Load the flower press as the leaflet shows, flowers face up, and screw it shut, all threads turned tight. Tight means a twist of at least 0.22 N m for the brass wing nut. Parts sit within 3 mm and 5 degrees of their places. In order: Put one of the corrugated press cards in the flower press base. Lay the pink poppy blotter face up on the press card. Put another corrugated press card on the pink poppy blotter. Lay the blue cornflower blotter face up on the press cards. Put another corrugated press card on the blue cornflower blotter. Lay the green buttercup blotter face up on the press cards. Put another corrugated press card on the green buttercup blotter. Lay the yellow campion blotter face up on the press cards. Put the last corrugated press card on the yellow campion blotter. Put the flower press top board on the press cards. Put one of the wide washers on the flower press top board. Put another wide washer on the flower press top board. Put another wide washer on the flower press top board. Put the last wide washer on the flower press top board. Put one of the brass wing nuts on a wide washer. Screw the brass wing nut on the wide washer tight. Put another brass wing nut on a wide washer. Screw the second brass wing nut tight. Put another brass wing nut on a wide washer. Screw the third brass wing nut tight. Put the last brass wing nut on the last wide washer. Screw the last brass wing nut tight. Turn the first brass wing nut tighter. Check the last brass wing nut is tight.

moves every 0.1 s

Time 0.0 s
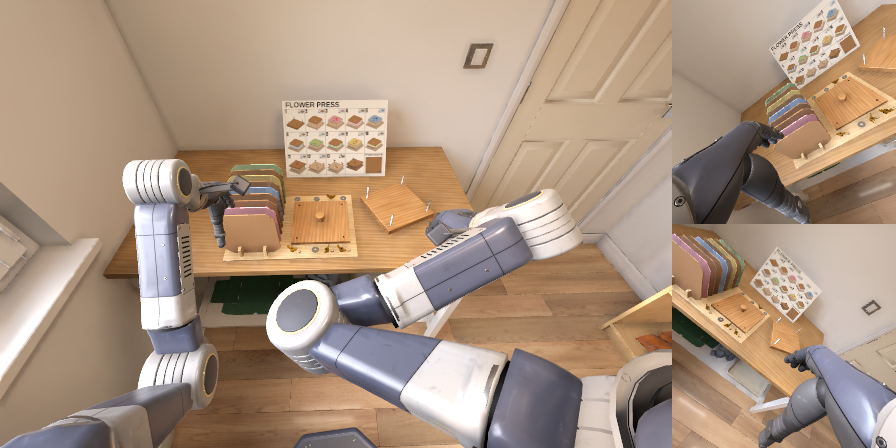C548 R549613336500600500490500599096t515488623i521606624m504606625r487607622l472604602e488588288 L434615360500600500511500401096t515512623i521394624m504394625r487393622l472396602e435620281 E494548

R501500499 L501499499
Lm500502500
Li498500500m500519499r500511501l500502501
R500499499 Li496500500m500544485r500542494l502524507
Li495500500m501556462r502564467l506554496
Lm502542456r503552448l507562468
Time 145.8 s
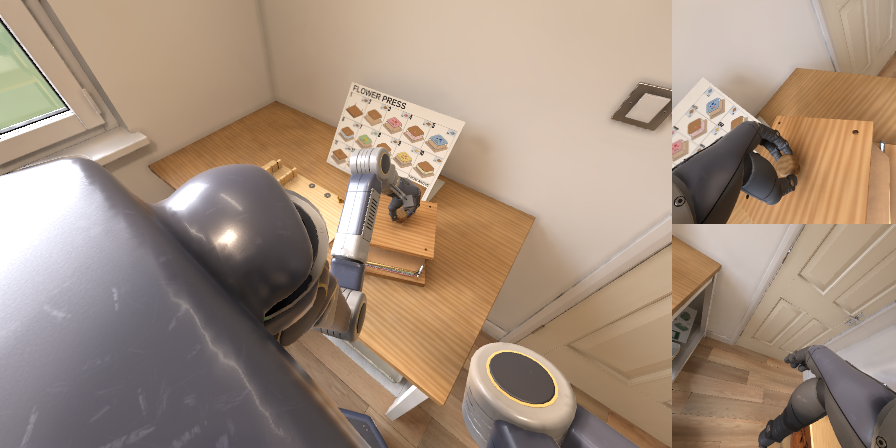C550 R611612229500600500585500552096t515488623i521606624m504606625r487607622l472604602e542587263 L540642379501600501414501449025t515473624i525433625m505434625r490457556l478458551e496628305 E558550

L492501475501498499500
L494503482
L497504490
L499502495i497518494m501514494
L499500498
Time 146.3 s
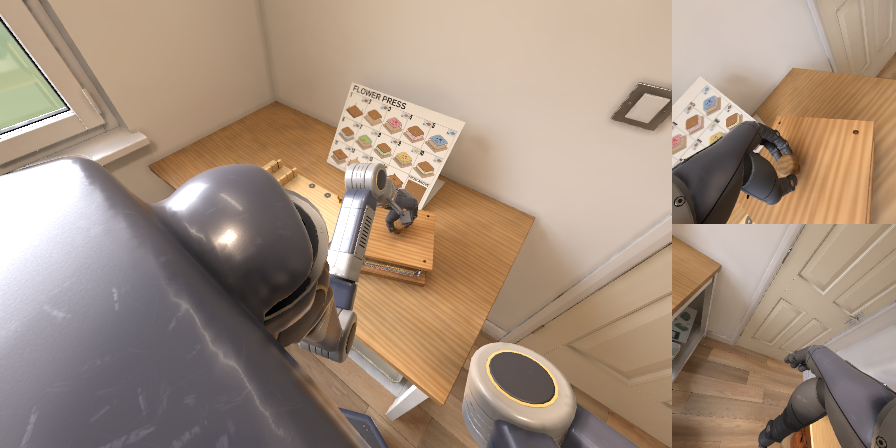C550 R611612229500600500585500552096t515488623i521606624m504606625r487607622l472604602e542587263 L538645373501600501415502448025t515474624i525433625m506434625r490457556l478458551e491631298 E558550

hold
hold
L500501498500499499500
L500504498499498499500
L500505498
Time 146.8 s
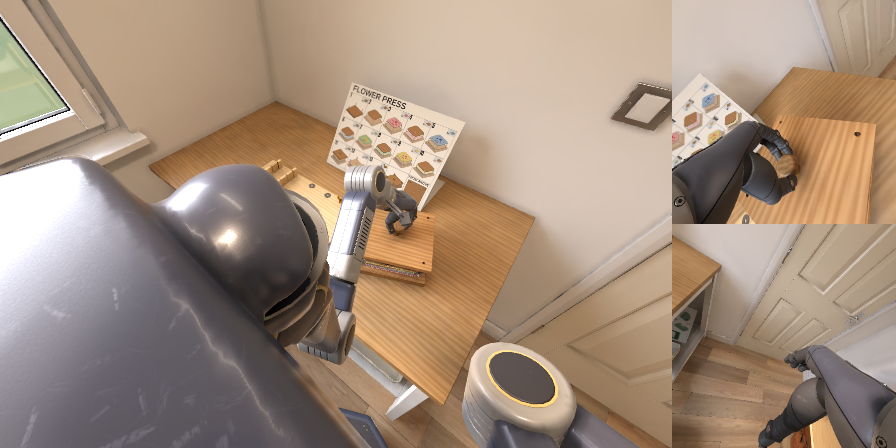C550 R611612229500600500585500552096t515488623i521606624m504606625r487607622l472604602e542587263 L538646373502600500416502446025t515474624i525433625m506434625r490457556l478458551e491631297 E558550

L500503499
L499502499
hold
hold
hold
L500502498t504469489
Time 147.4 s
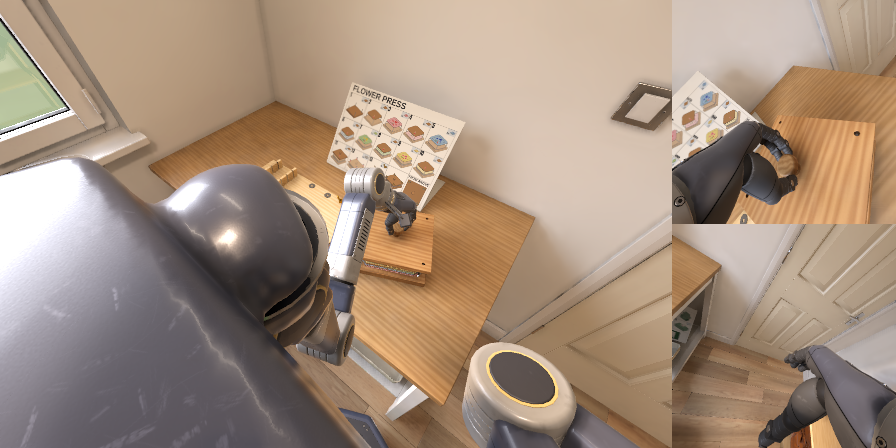C550 R611612229500600500585500552096t515488623i521606624m504606625r487607622l472604602e542587263 L538648373502600500416502446025t515474624i525434625m506434625r490457556l478458551e491631296 E558550

L500507498
L500510498
L500509499
L499504499
hold
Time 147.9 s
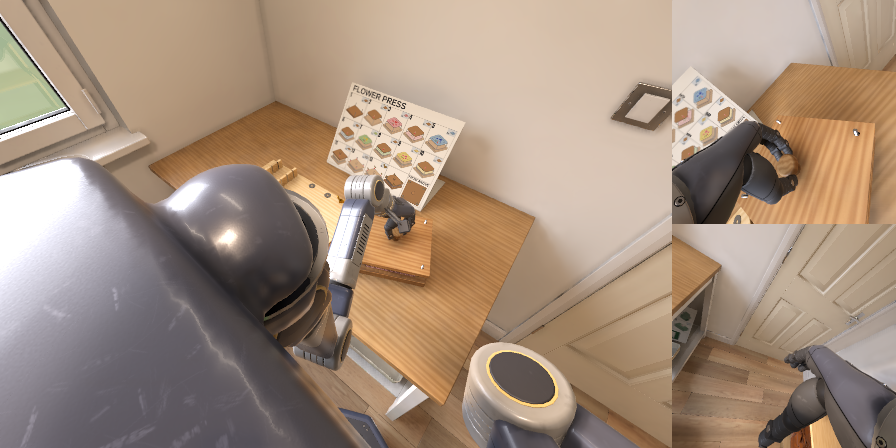C550 R611612229500600500585500552096t515488623i521606624m504606625r487607622l472604602e542587263 L538652373502600500416502446025t515474624i525434625m507434625r490457556l478458551e489632295 E558550

L499499498
hold
L500500499t503476492i497514495m500510496
Lt501492498i499505499m500504499
Lt500501500i500499500m500499500
Lt500502500i500498500m500498500
Lt500503500i500497500m500497500
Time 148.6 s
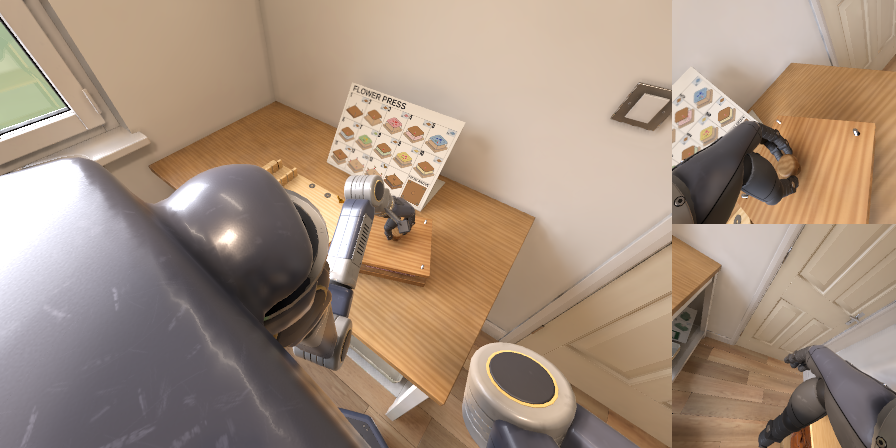C550 R611612229500600500585500552096t515488623i521606624m504606625r487607622l472604602e542587263 L538652373502600500416502446028t516476624i525432625m506433625r490457556l478458551e489632295 E558550

Lt500503500i500496500m500496500
Lt500511500i499490500m500488500r500502504l501502503
Lt500508500m500491500l501503504
Li499494500r500502507l500501504
Lt500501500r500500504l501502503
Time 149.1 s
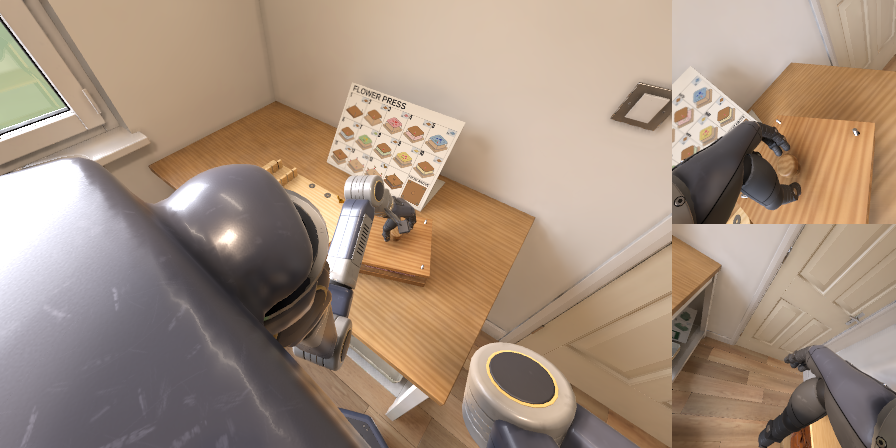C550 R611612229500600500585500552096t515488623i521606624m504606625r487607622l472604602e542587263 L538653373502600500416502446049t515485624i524422625m507422625r490459560l478460555e489632295 E558550

Lr500500502l501502503
Lt500499500r500500502l501501503
Lr500500502l500500503
Lr500500502l500500501
Lr500500502l500500501
L499496499
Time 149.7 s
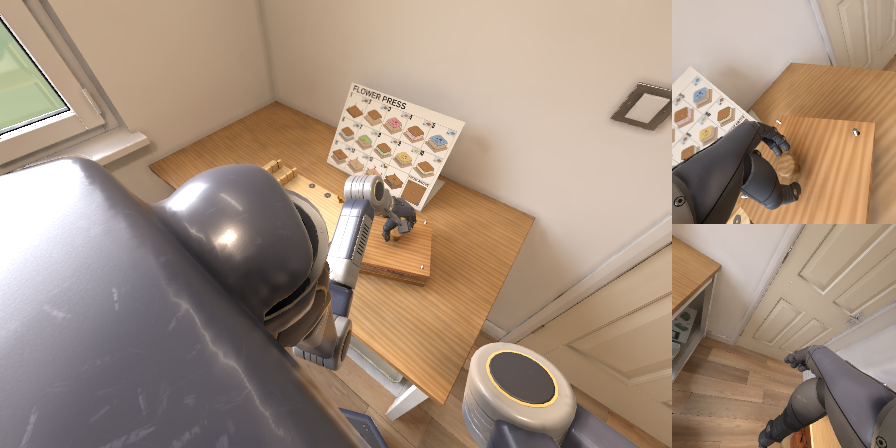C550 R611612229500600500585500552096t515488623i521606624m504606625r487607622l472604602e542587263 L538653373502600500416502446048t515485624i524421625m507422625r490459565l478461559e489632295 E558550

L500485499r500501501
L500473499
L499470499
L499474499
L500484498
